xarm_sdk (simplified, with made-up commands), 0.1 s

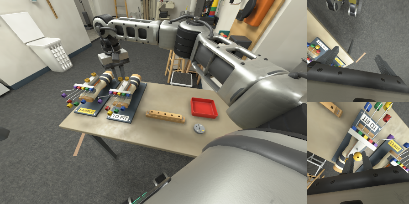R 561 -117 989, 0 0 -100, -11 99 0, 24. L 334 227 1095, 0 0 -100, 0 100 0, 110. Base. Head -31 47. Camera 108 -40 1278, 58 -35 -73, -51 -86 0
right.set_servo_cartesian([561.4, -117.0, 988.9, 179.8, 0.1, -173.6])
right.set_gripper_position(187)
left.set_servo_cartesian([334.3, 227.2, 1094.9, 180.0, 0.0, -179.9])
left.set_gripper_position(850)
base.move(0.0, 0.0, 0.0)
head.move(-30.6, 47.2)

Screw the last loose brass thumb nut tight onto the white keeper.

right.set_servo_cartesian([560.6, -117.6, 985.4, 179.7, 0.1, -169.8])
right.set_gripper_position(95)
base.move(-0.2, 0.0, 0.0)
